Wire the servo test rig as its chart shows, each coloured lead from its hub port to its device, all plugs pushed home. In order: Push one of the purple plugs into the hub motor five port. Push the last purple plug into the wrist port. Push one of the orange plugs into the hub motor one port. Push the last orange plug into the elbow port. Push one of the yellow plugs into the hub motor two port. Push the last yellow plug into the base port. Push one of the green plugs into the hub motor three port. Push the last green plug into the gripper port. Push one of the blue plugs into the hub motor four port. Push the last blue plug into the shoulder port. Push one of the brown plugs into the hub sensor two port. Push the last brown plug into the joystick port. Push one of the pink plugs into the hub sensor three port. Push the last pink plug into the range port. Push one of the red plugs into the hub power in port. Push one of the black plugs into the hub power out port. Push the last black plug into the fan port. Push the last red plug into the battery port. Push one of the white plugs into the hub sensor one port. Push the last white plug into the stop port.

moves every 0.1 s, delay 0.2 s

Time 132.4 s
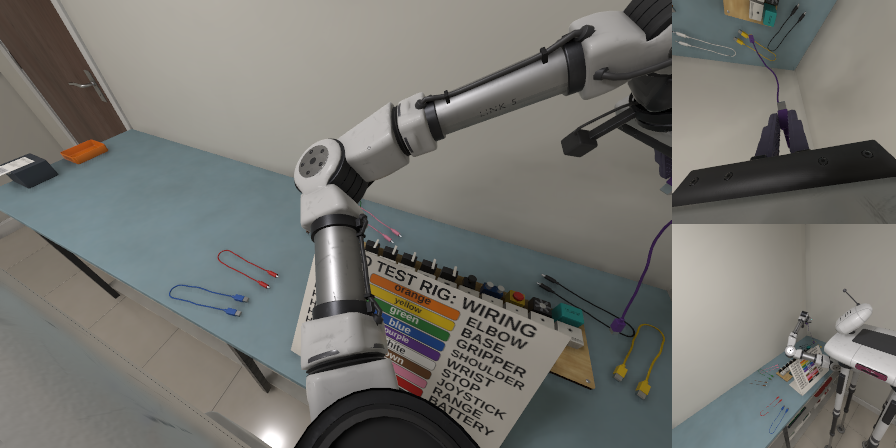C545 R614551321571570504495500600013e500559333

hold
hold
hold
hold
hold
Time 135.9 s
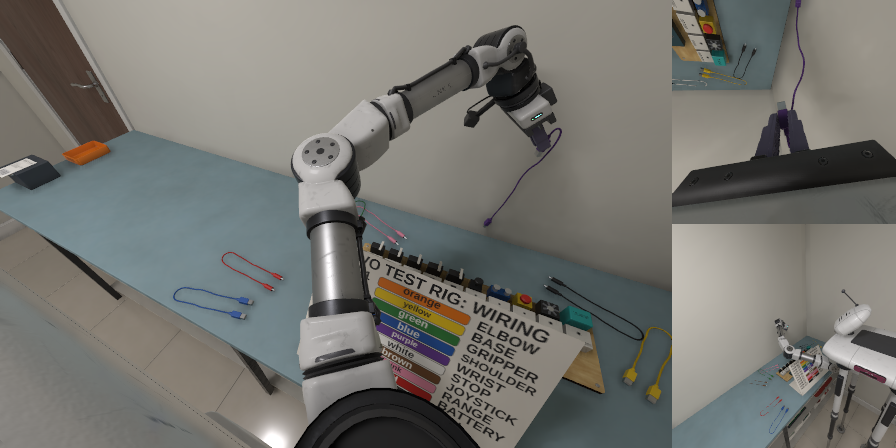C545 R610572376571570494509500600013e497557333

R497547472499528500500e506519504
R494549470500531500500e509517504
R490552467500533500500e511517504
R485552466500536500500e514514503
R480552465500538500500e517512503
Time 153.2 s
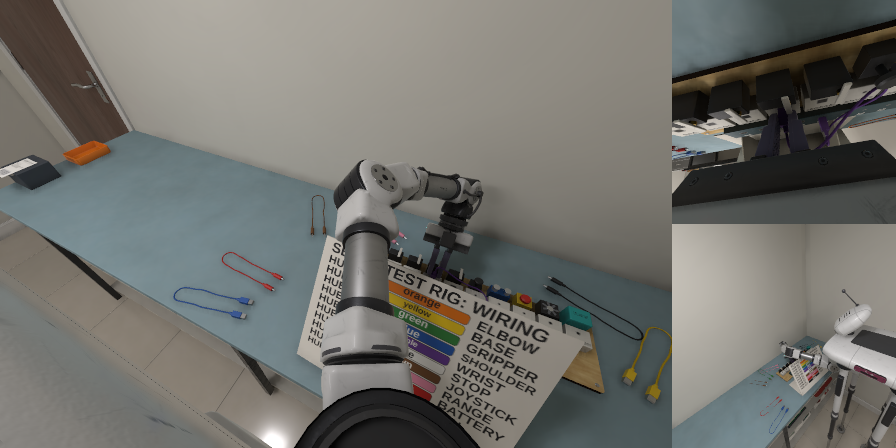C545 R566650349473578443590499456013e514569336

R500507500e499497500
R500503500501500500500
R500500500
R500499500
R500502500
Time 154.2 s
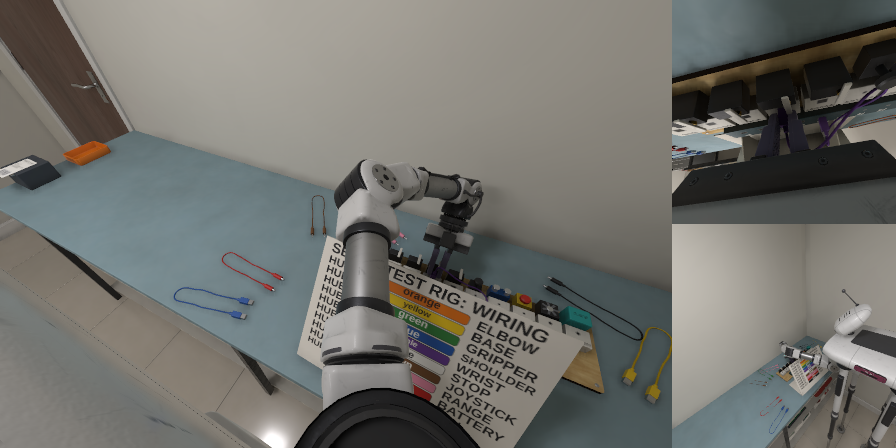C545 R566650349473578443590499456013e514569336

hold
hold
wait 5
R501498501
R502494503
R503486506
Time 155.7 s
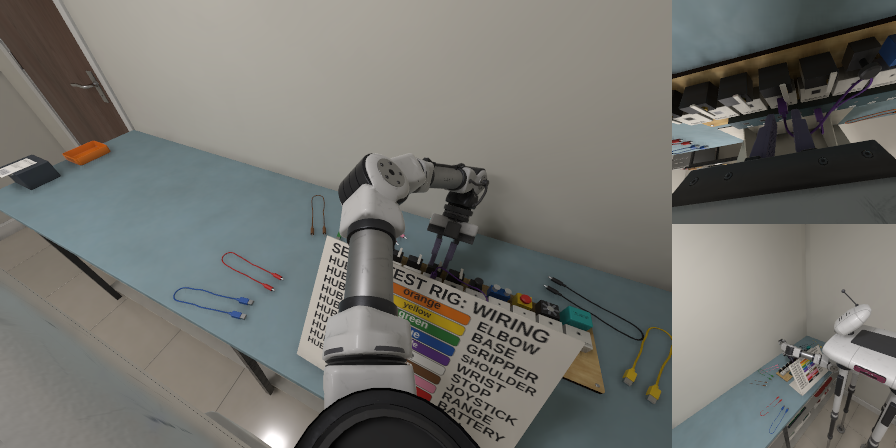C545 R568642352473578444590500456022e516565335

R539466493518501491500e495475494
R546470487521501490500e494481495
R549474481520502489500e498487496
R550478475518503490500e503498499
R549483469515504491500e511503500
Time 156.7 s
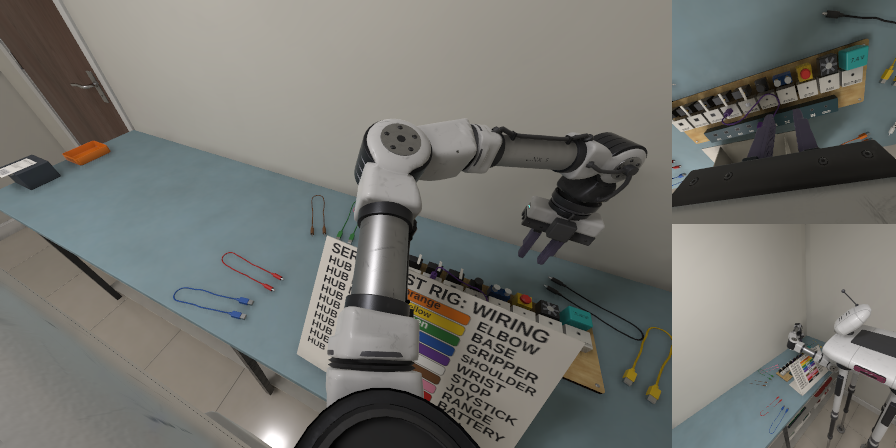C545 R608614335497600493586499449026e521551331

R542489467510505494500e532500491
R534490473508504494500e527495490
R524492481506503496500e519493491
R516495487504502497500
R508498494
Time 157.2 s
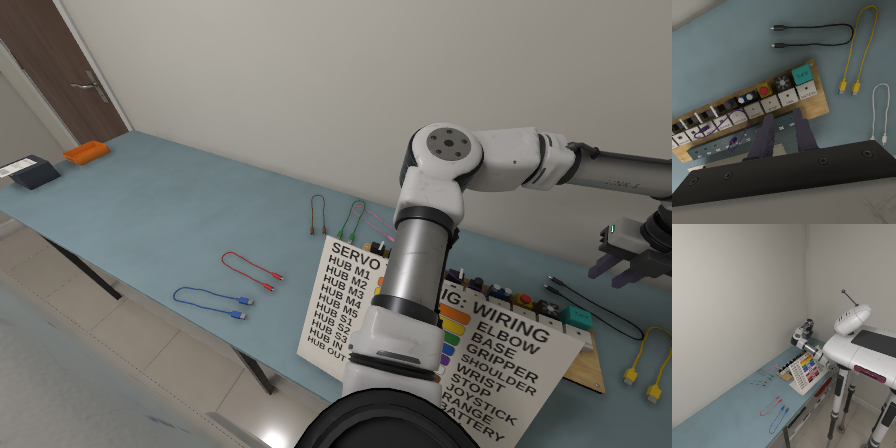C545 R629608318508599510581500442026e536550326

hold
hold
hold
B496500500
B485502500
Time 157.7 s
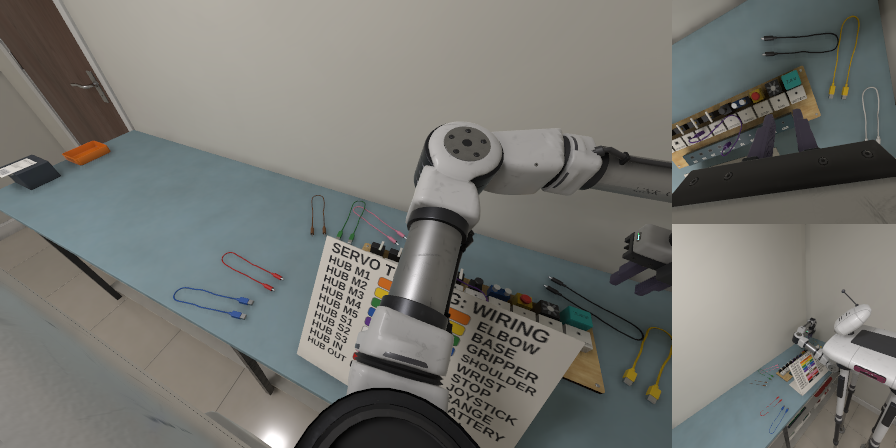C545 R634607314511598514580500440026e539549325

B469504500
B454507500
B443508500
B440508500
B443508500
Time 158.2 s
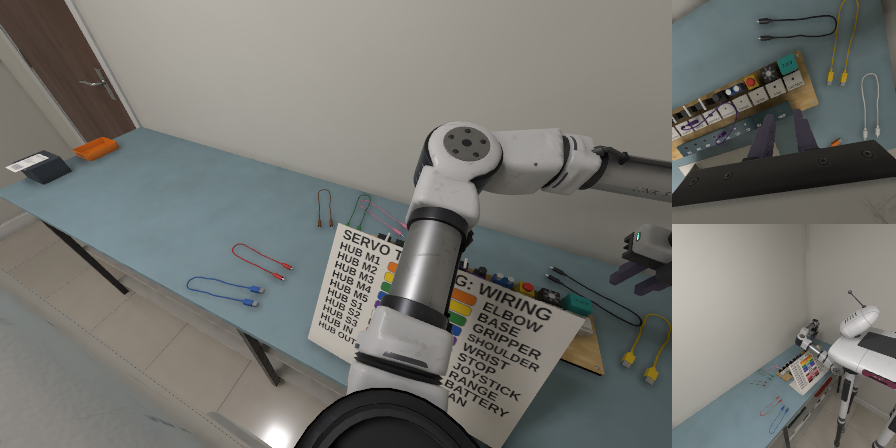C545 R634607314511599513580499440026e541549327

B452507500
B464505500
B481502500
hold
hold
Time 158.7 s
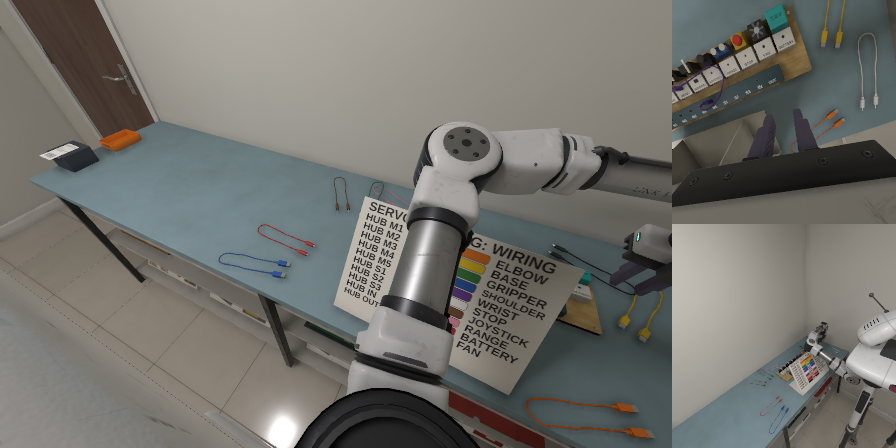C545 R634606314511598514580499440026e540549326

hold
hold
hold
hold
hold
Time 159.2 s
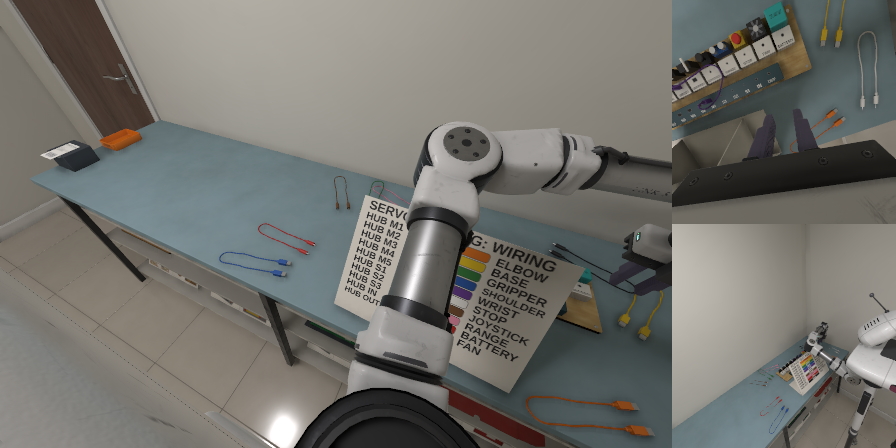C545 R634607314511598514580499440026e539549325

hold
hold
R501501500501500500500
R503504502503500499500
R508509504506501497500
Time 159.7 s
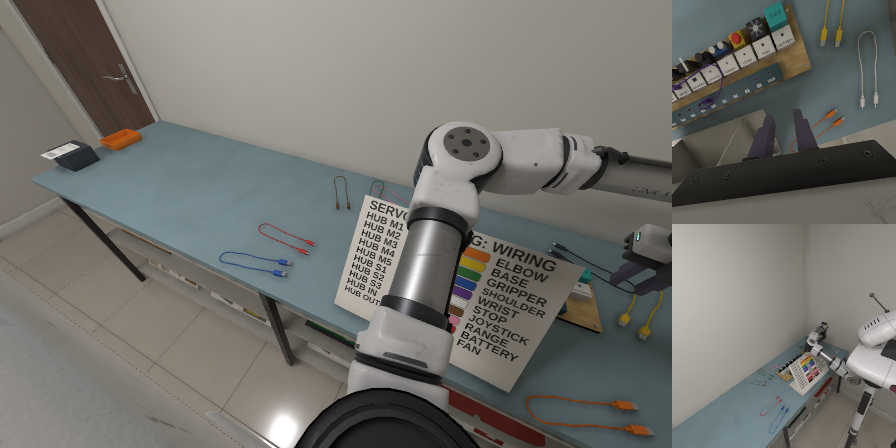C545 R634607314511598514580499440026e539549325

R513515505510502494500
R517520505514504492500e506498497
R521523504517507489500e507497496
R525524500518510487500e508496495
R527525493518514486500e509498495
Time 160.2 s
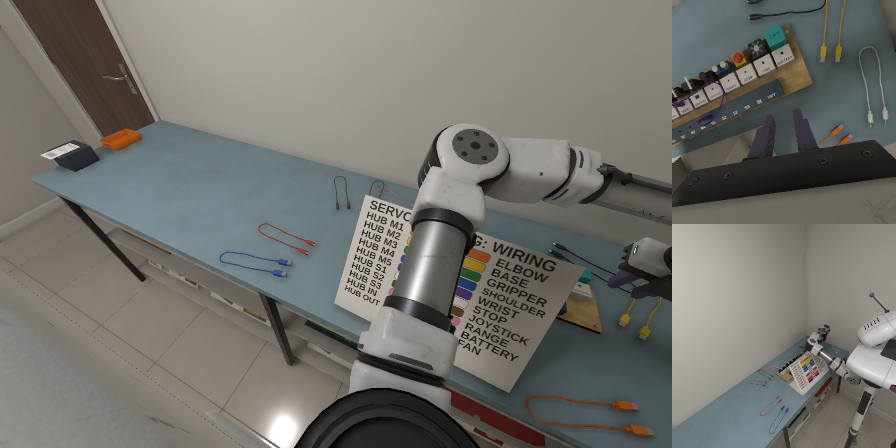C545 R639613316520594528578502437026e541550324

R527525484516518485500e510497494
R524527473514523485500e510497494
R518529461510527487500e509497494
R511532451507529489500e509499495
R502534445503530492500e509498494
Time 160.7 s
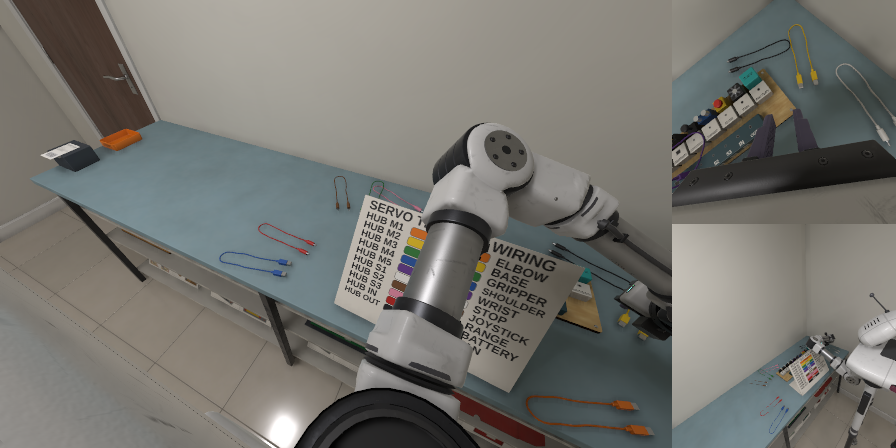C545 R652627309552575541557505418026e546548321

R492534441501530496500e508498495
R483533443499529499500e507497495
R477531447497526501500e506497495
R475527456497521502500e505497496
R477521465497517503500e503497497
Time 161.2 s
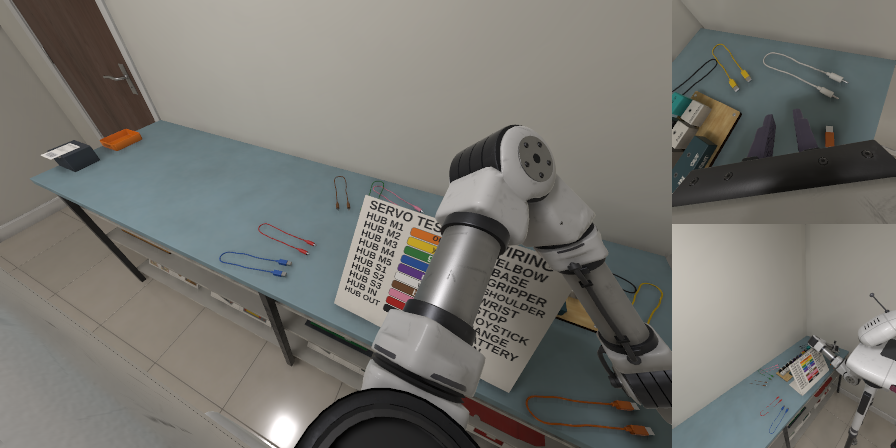C545 R649643281572568511512504401026e551547318

R482514476498512503500e502498498
R489508487498507502500e501498498
hold
hold
hold
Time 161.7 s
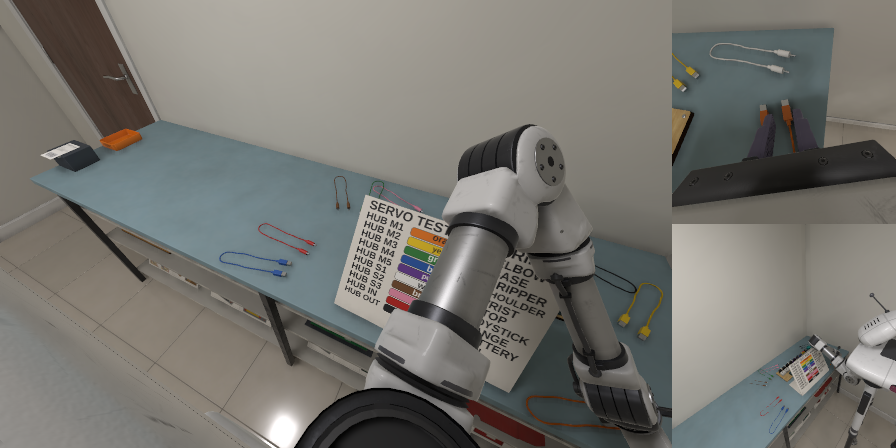C545 R640651268570571492489500401026e552546317

R500500500
hold
R502502499
R504506499e502512504
R507511499501499500500e504520506
R509515499e504527508
R509517498e505526506
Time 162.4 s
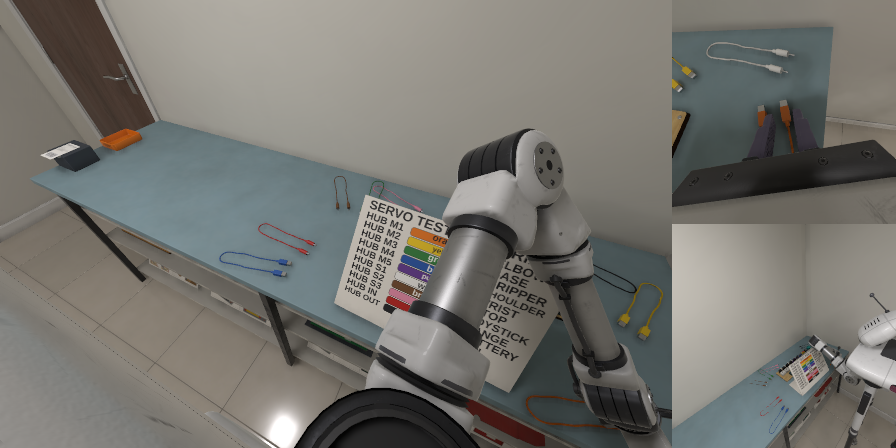C545 R641653268570571492489500401026e553548317

R508515499e504524505
R505510499e503517503
R503506500e501509502
Re500503501
hold
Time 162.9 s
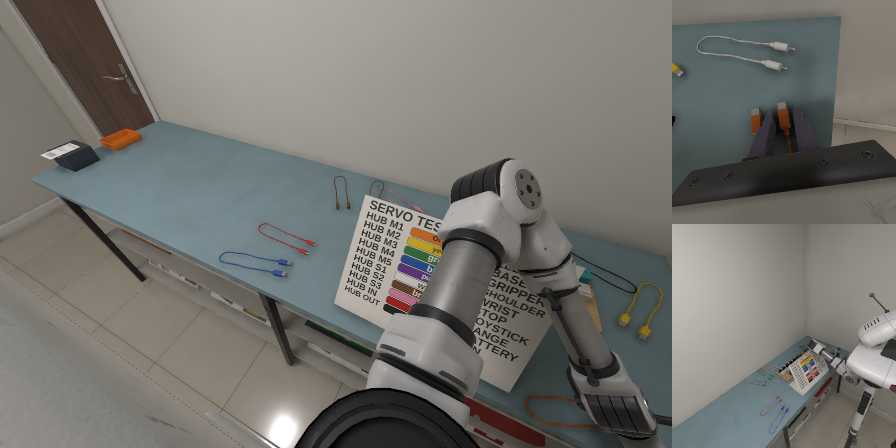C545 R645659267570571493490501401026e555559320

R500500499500500500474
hold
hold
hold
hold
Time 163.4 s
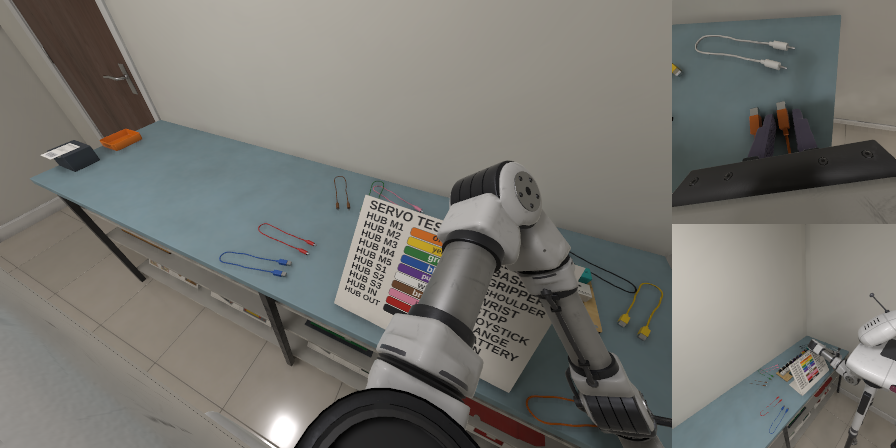C545 R645660267570571493490501401018e555560320

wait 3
R500498500
R500496500
R501492501e498496500
R501489501499499501500e495495502
R500484501499497501500e493492502
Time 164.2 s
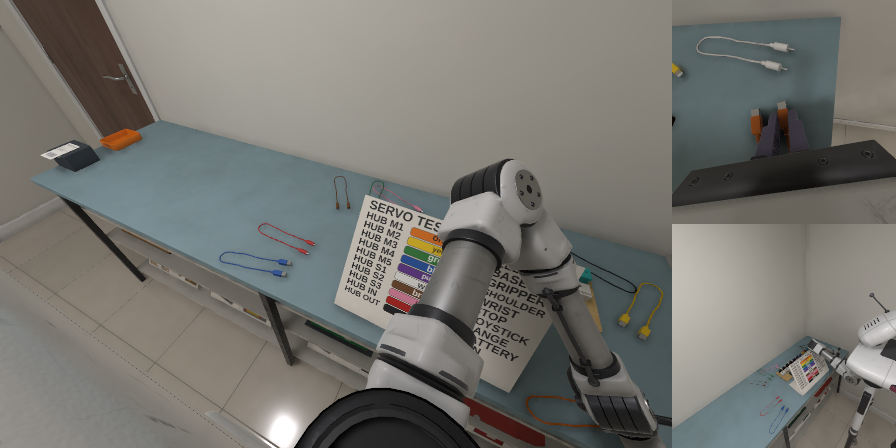C545 R645659267570571493490501401013e555559320

R500479501500495501500e494489500
R501473503500493501500e493488500
R503468504500491501500e491491503
R503464505500489501500e490495504
R503460505500487501500e490497505
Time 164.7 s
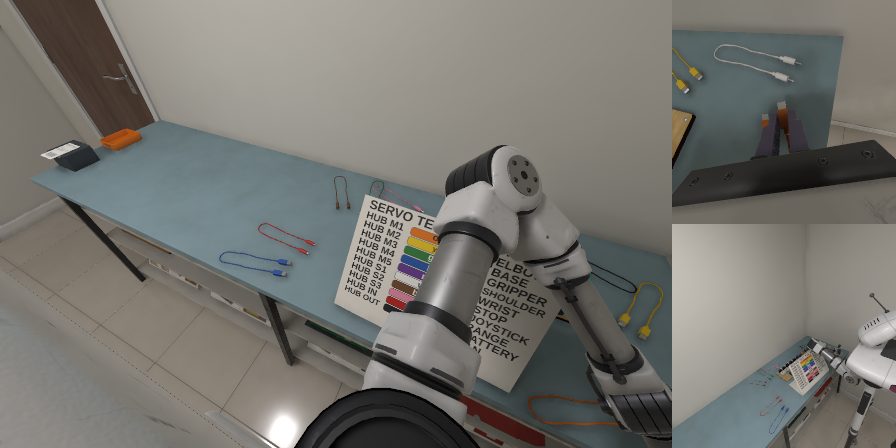C545 R645648268569572498498500400013e552555320

R503455506499485502500e492499504
R504451507498482503500e495499503
R505448508496479504500e501497498
R505447509495476505500e507499496
R504446509494473506500e513495491
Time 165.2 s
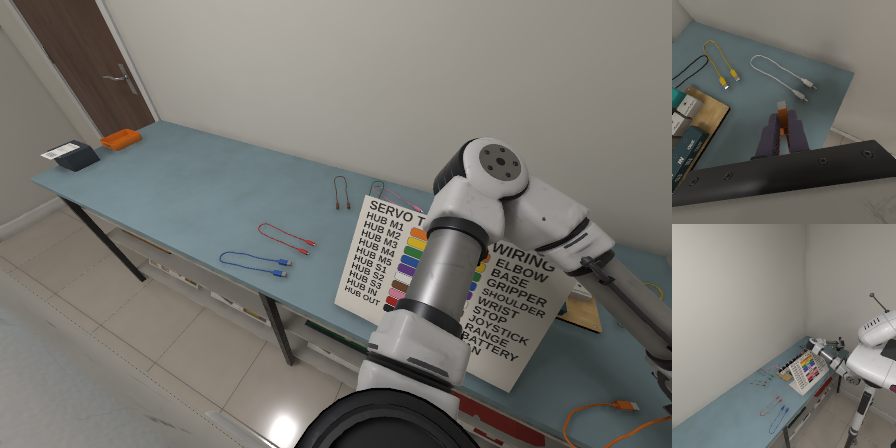C545 R647626271565575514523498403013e548553322

R504447509493470507500e520498488
R504447509492468507500e523492483
R504449508491467507500e523485479
R504451508489467507500e521479476
R504454507487466507500
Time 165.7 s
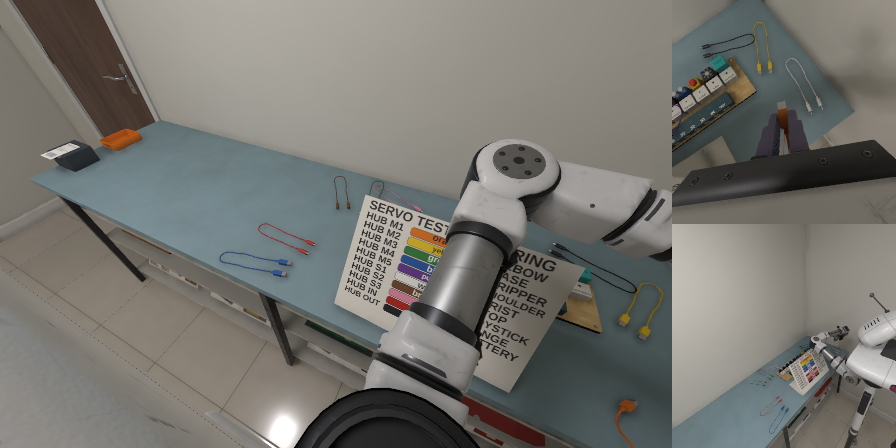C545 R649600276544584531567492426013e554552318

R505457508485465505500
R505460509484465504500
R506464510483465502500e513491483
R507466510482465501500e511491484
R508468512481465499500e508493488
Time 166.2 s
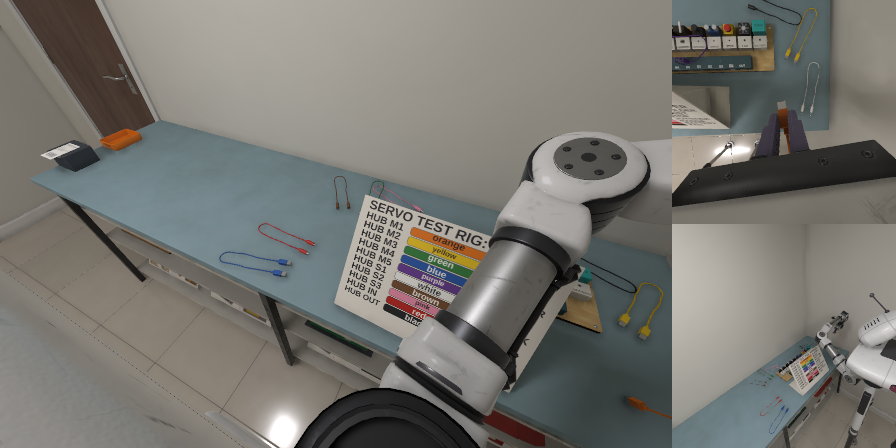C545 R651578280516595526597489479013e564544307

R509470513481466497500e506496491
R509473515481466495500e502498496
R510475514482467494500e500498498
R510478515483470493500e498498502
R510481515485473492500e494499506
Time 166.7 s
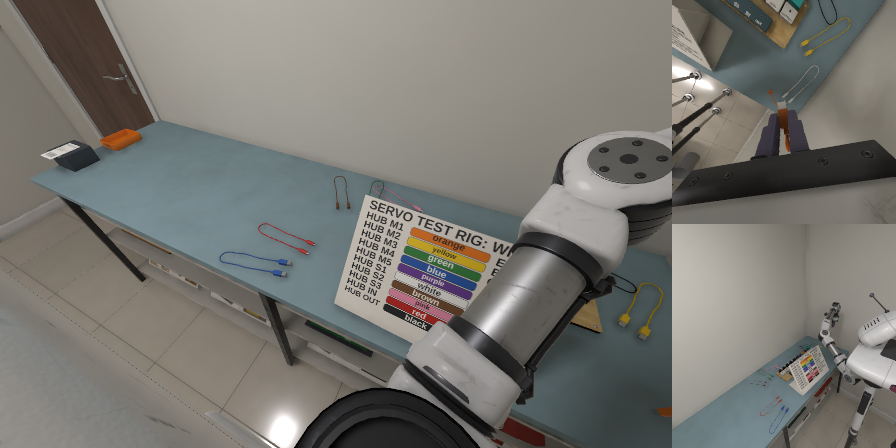C545 R655563286511599500591490541013e568541301

R509485515487475492500
R509487514489478492500
R508489512490481493500
R507491511491484494500
R506493509493487495500
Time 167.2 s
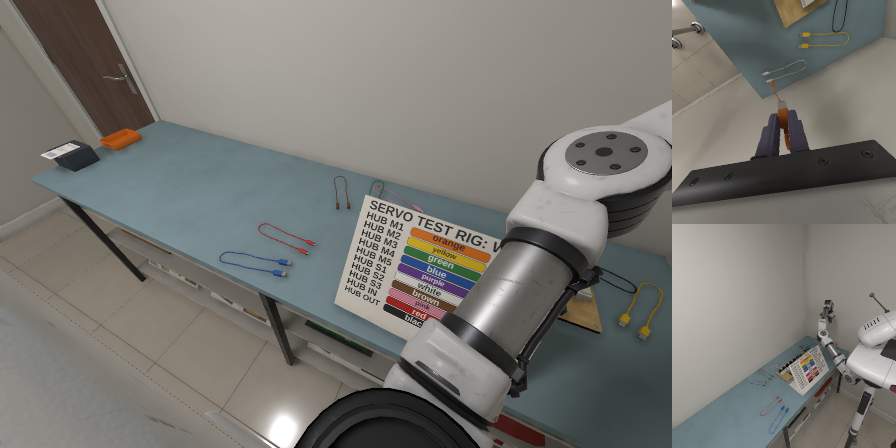C545 R660554293527595485563494578013e565541304

R505494508495489496500
R503495505496492497500
R502497503497495498500
hold
hold
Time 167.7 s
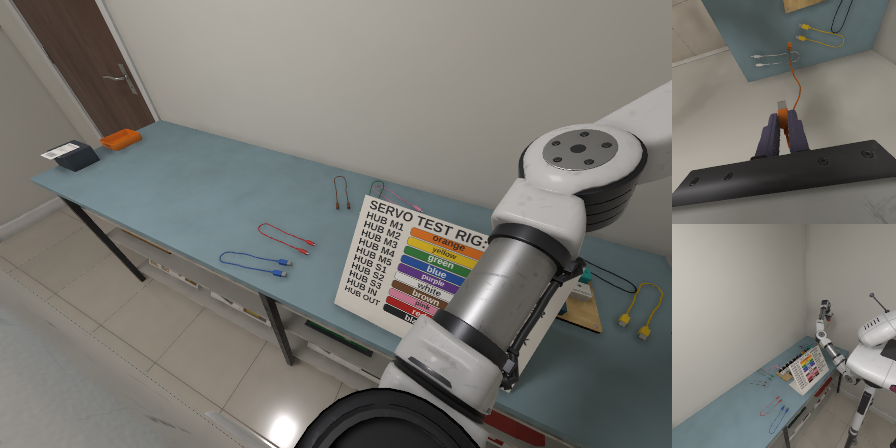C545 R662551297537591481546500589013e562542307

hold
hold
B501501500
B504505500
B508511500
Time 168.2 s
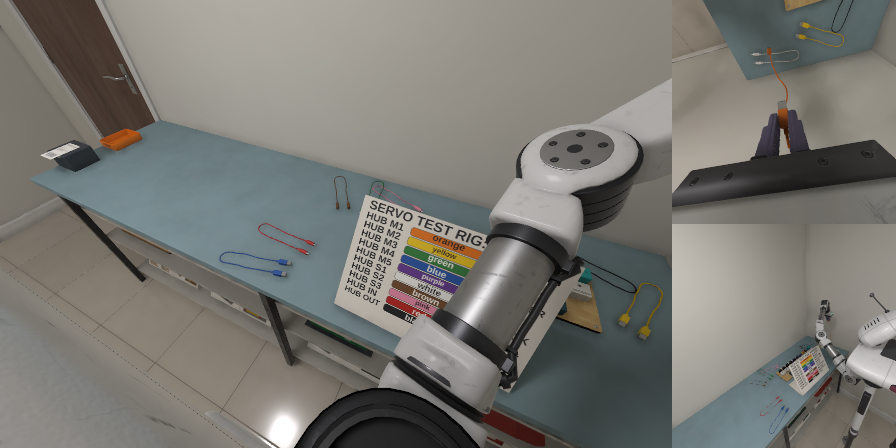C545 R662551297538591481545500589013e562542307

B513518500
B517524500
B521530501
B525534501
B528538501
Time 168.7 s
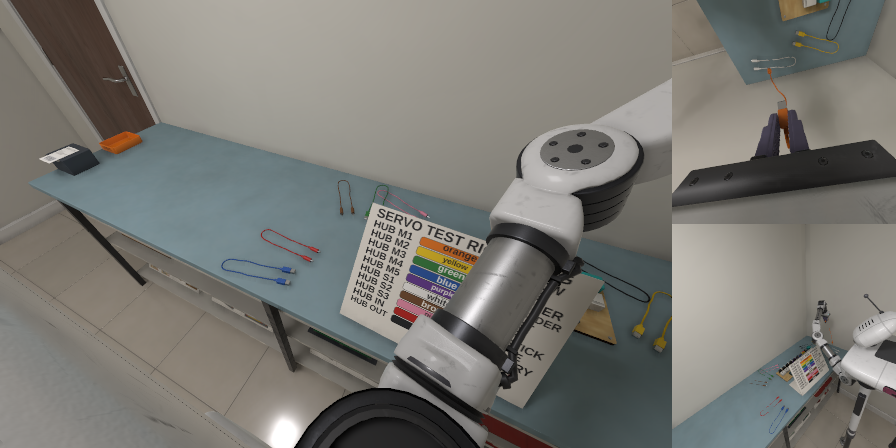C545 R662551297538591481545500589013e563542306

B530541500
R500500501 B531544500
B532545500
B532545501
B532544501
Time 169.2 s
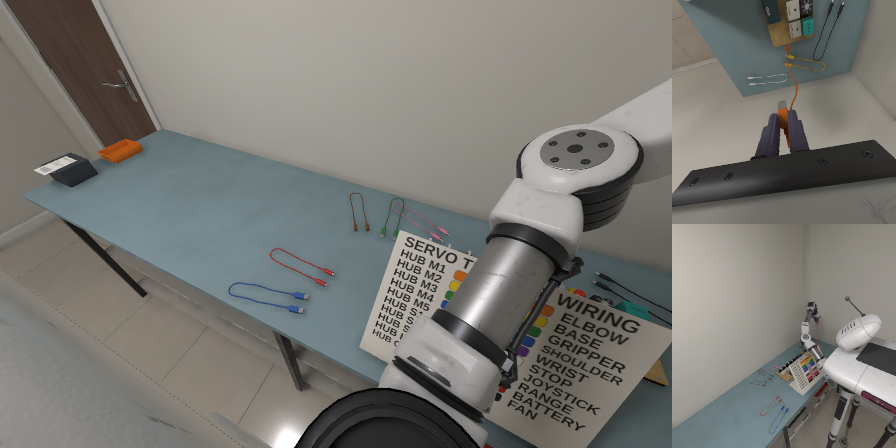C545 R662551297538591481545500589013e563542305

B530542501
B528540500
B526536500
B523531500
B519526500
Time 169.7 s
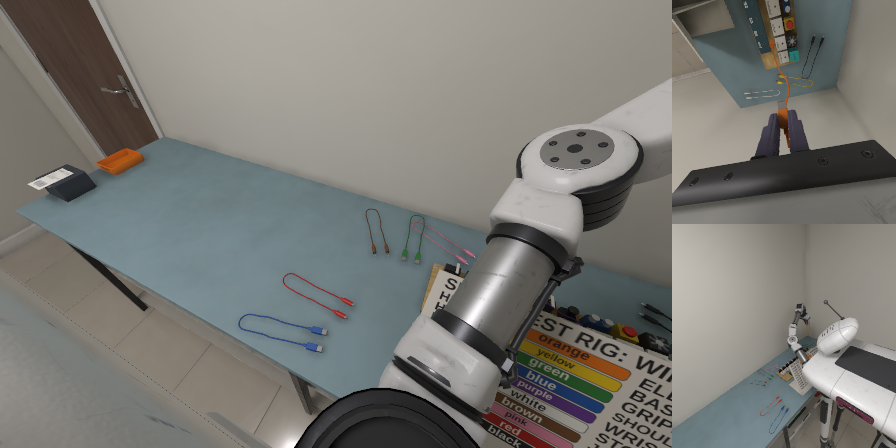C545 R662551297538591481545500589013e563542305

B514520500
B510514500
B505507501
hold
hold
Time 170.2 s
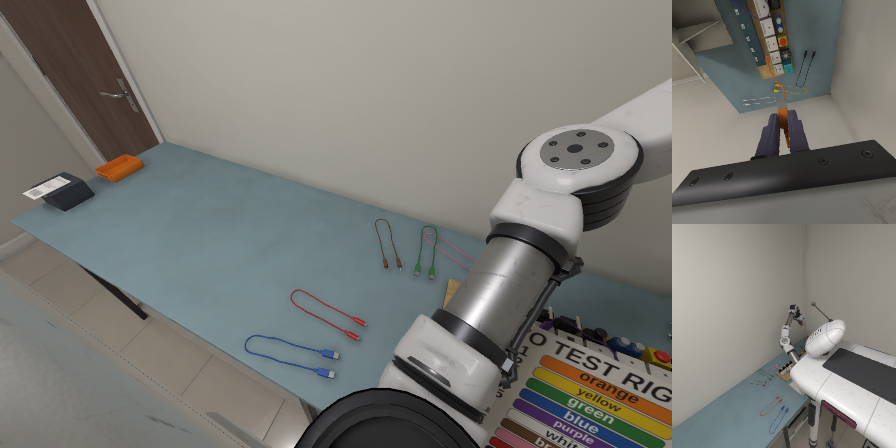C545 R662551297538591481545500589013e563542307

hold
hold
hold
hold
hold
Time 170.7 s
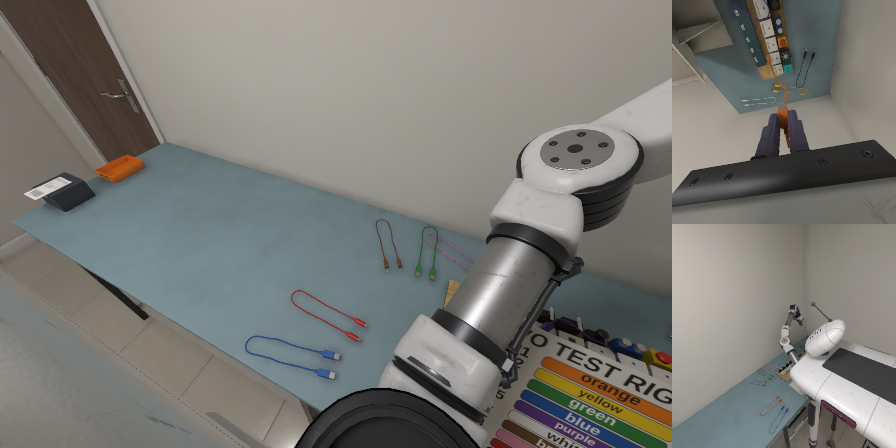C545 R662551297538591481545500589013e562542307

hold
hold
R499500502
R497501505500499499500
R495502509500498498500
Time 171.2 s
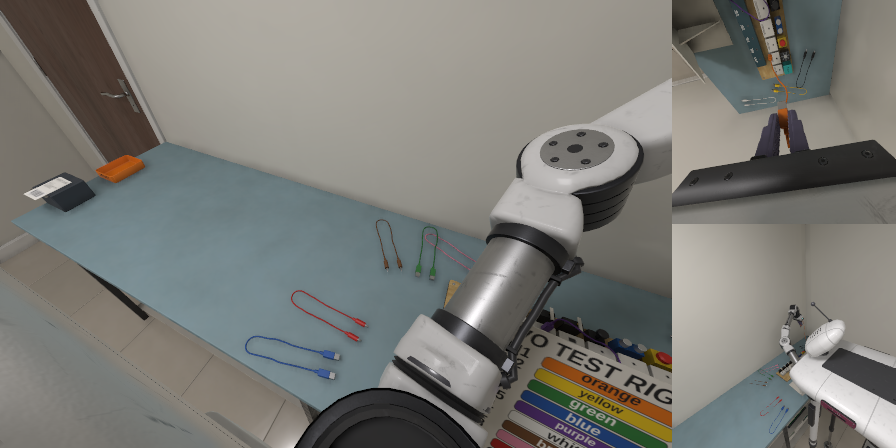C545 R662551297538591481545500589013e562542307

R493503513499497498500
R490504517499496498500
R489505521499495497500
R486505525499493496500
R484505529499493495500
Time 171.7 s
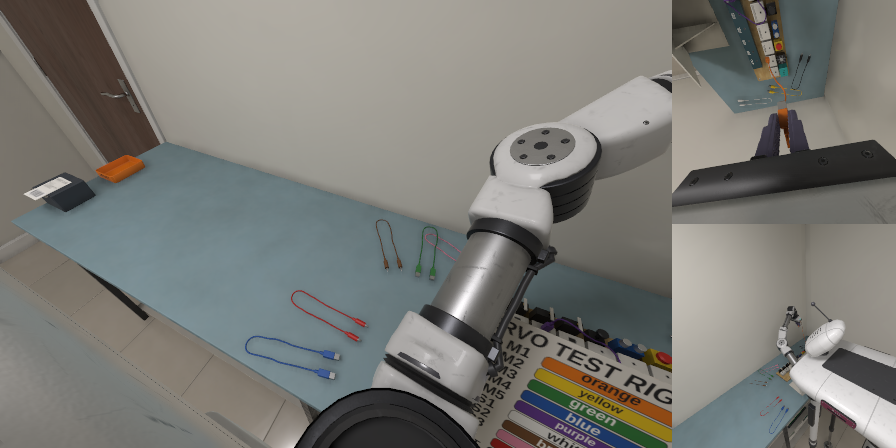C545 R659552303541589482541499591013e557544312

R481507533499492494500e467509523
R479508537499491494500e464510522
R477508542498489494500e461512521
R475509545498489493500e461515520
R475511546498490493500e460517518
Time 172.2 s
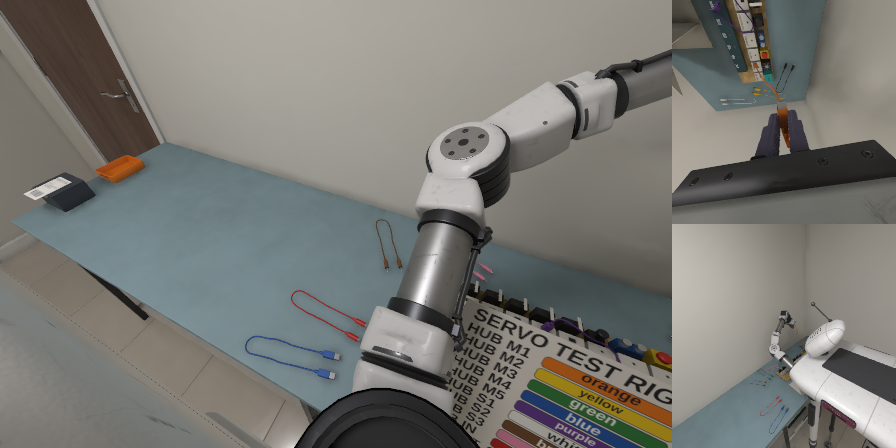C545 R650555319552585487527498596013e543548323

R475514544499491493500
R478516541499493494500
R479519537499495494500
R481521532499498495500
R483521527499502497500
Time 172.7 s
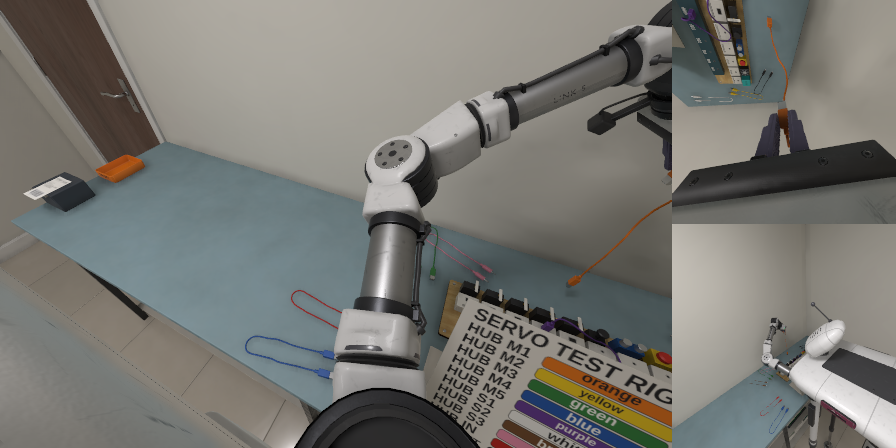C545 R638561341563578494511498599013e525557332

R485521520500507499500
R486521514501511500500e492515503
R488521508501516502500e498512501
R489521503502520504500
R491522495503525505500
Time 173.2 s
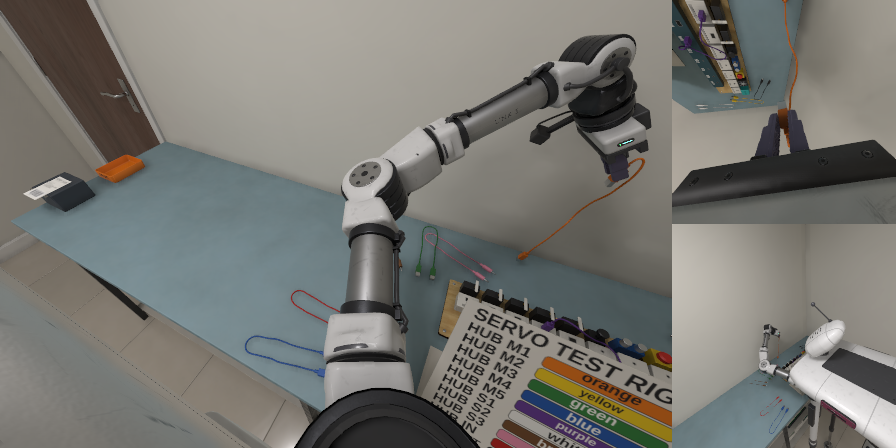C545 R630572352565575488521498598013e516568335

R490523489504529506500
R489522484505532506500
R488521480506535507500e521498497
R487520477507538507500e522496496
R485518474508540507500e522495496
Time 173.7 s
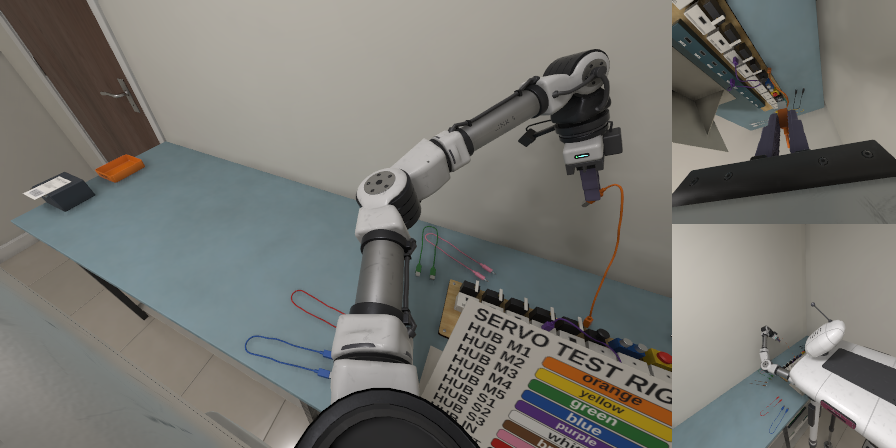C545 R625583348547582466564495577013e522573335

R483519473508540506500e514495496
R482520473507539506500e505486496
R481523473506536505500e499482498
R481525473504534503500e495480499
R480529475502530502500e490486500
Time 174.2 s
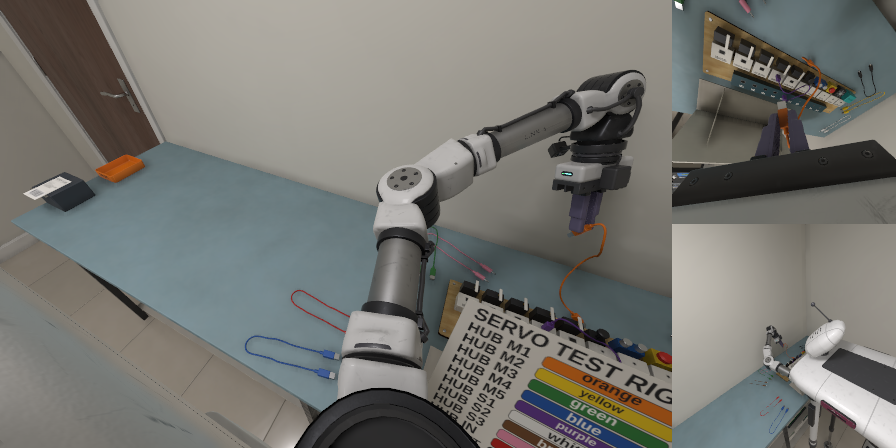C545 R617593335511590458598497519013e530570333

R480531477500526502500e491497501
R482532478497522502500e494504502
R482533479495518502500e495509503
R483534482492512503500e495514503
R484535484491508504500
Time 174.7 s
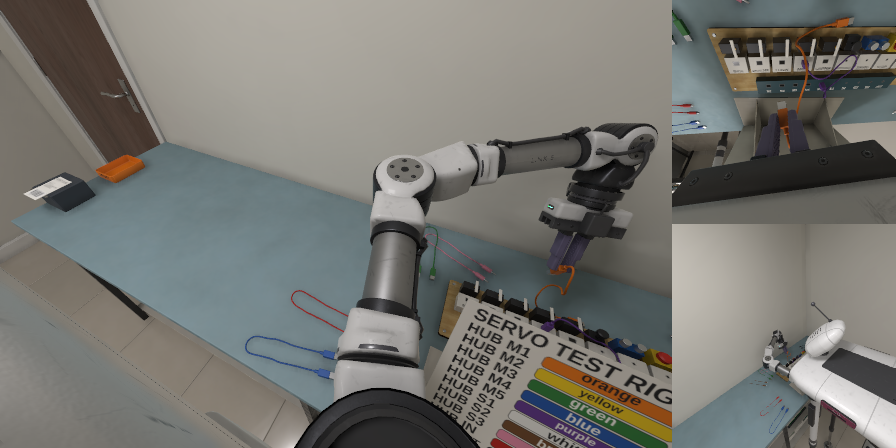C545 R608609323488591459596500473013e527566333

R485536485489505504500
R485536485489504504500
R484536485489504504500e497526502
R485534486490504504500
R487533488491504504500
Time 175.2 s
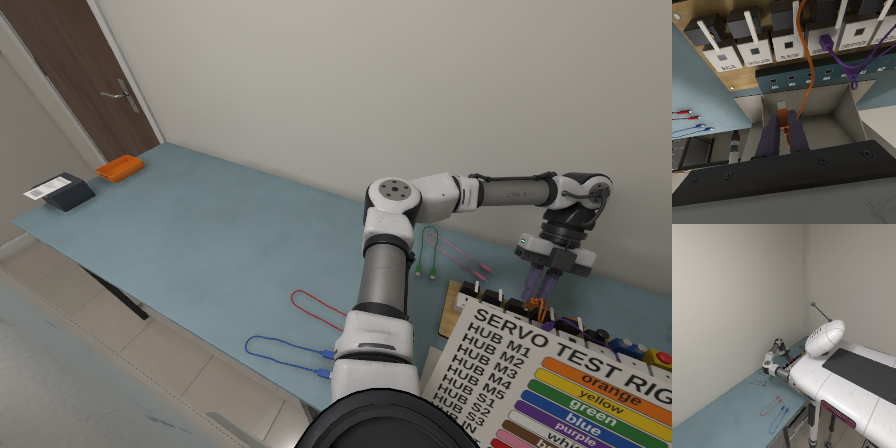C545 R599626315477582447592500461013e524577335

R489531490492503503500
R492526492494503502500
R494520494496502502500e500513498
R497512497e502504499
R499507499
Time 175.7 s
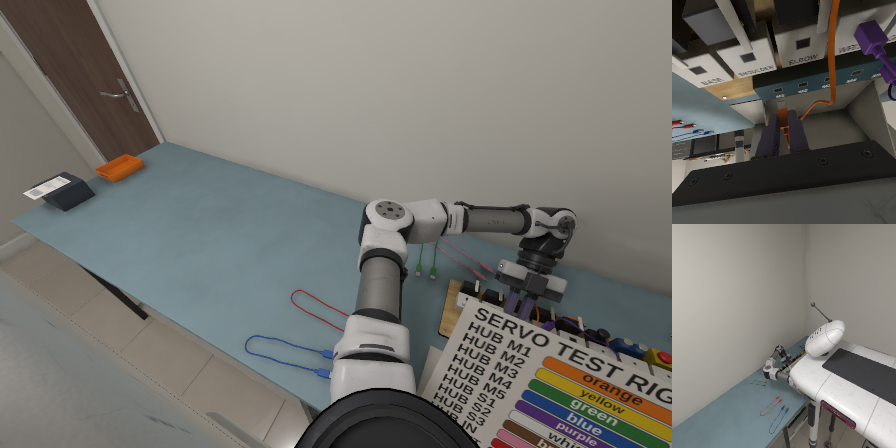C545 R594641310470572438590499455013e523589334

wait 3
R500500500
hold
hold
R499501500499500500500
R498502500
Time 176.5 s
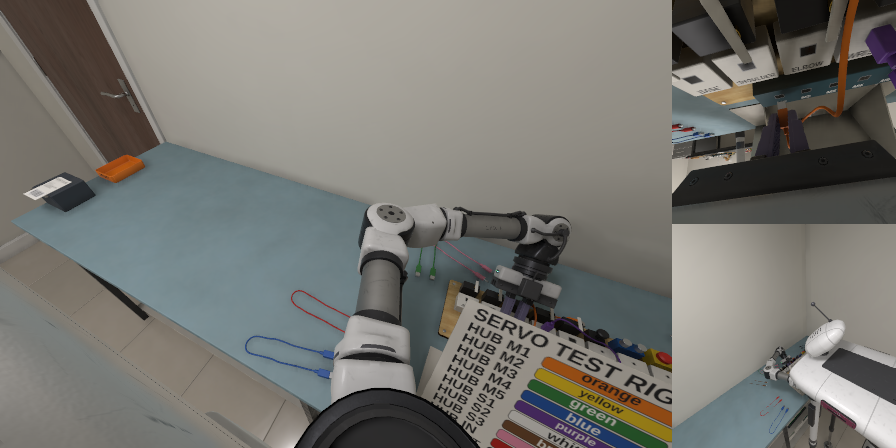C545 R593644309469571437589500455013e523591334

R498504500
R499505500
R500505500
R500504500
R500504500
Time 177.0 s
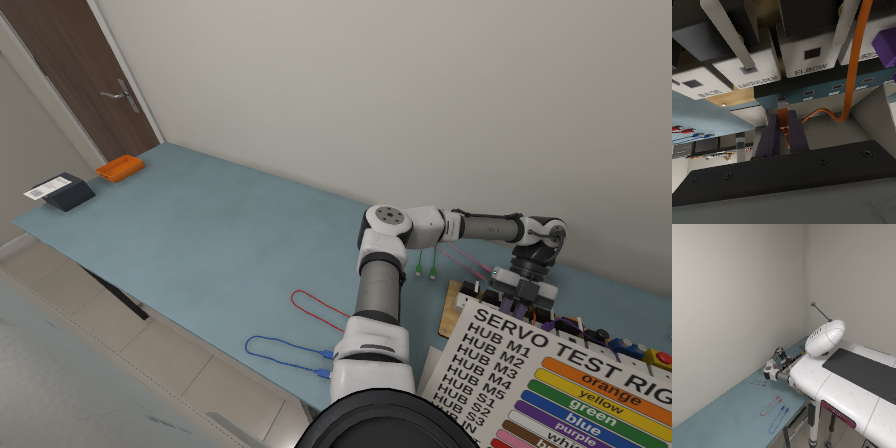C545 R593646309469571437589500455013e523592334

R500505500
R500505500
R500506500
R500507500
R500508500501500499500
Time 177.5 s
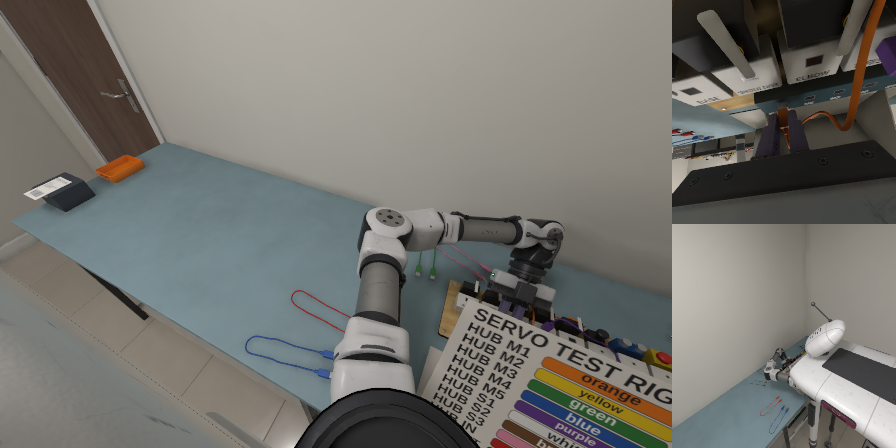C545 R593647309469571437589499455013e523593334

R500508500
R500510500
R500511500
R500510500
R500509500
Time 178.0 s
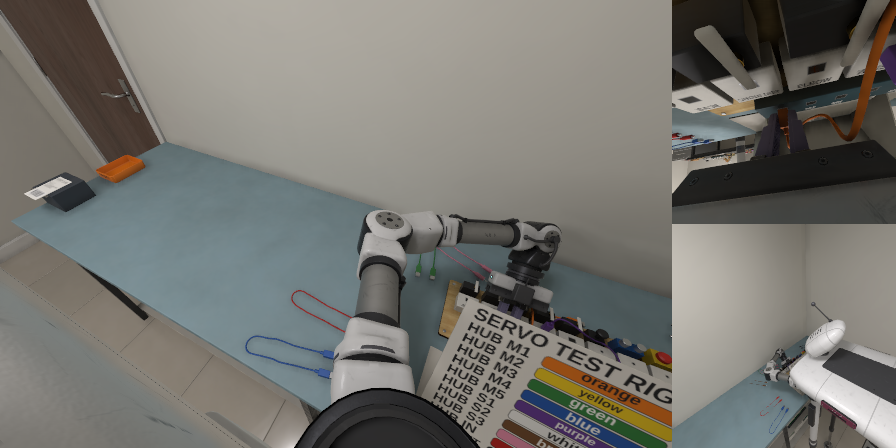C545 R593650309469571437589499455013e523595334

hold
R500506500
R500503500e498496501
R500500500501500500500
R500499500
R500502500
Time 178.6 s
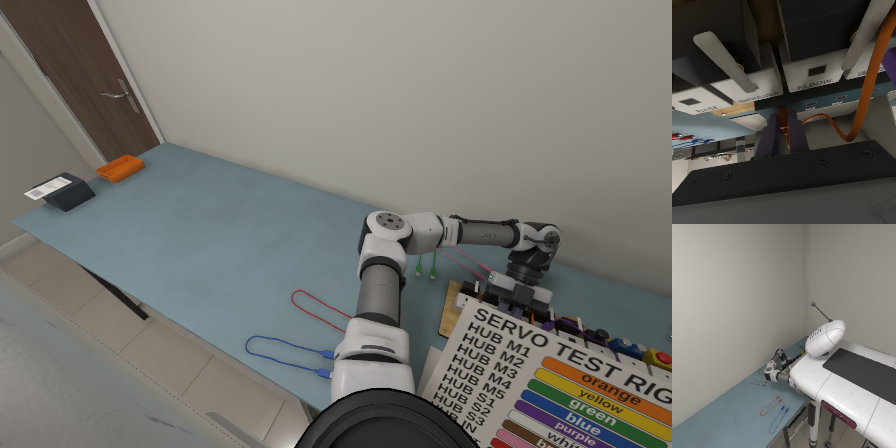C545 R593650309469571436589499455013e523595334

R499505500
R500504500
R500502500
R500501500
hold
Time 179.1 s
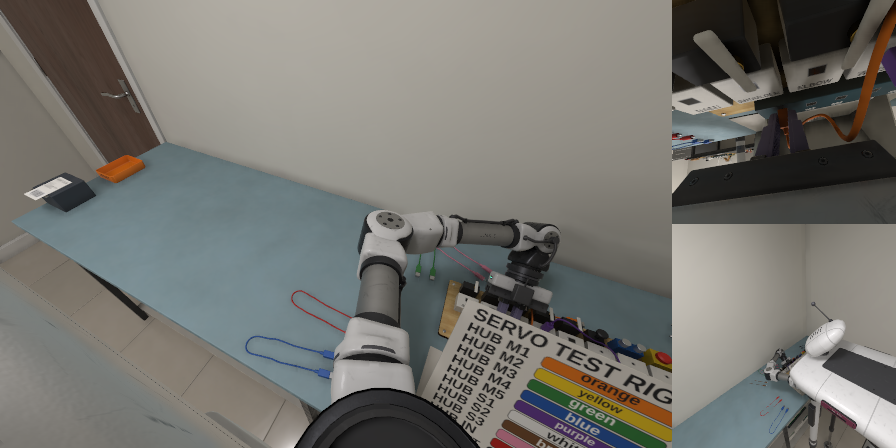C545 R593650309469571436589499455013e524595334

hold
R500501500500500500510
R500501500500500500509
hold
hold
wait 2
